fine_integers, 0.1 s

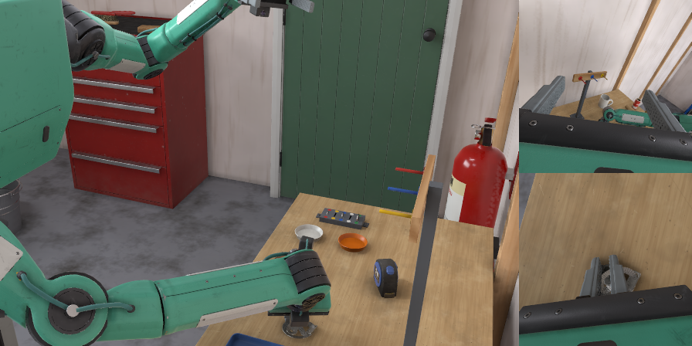R 582 183 837, -21 49 -85, 92 39 -1, 12. L 458 433 1386, 72 -69 -7, -68 -72 15, 110. Camera 820 -635 1563, -32 84 -44, 93 36 1
58177,18306,83662,-14557,-21992,-4155,1218,45816,43334,138565,18498,-5890,16237,11000

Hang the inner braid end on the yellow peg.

58133,18333,83673,-14553,-21986,-4163,0,45824,43348,138558,18499,-5903,16246,11000
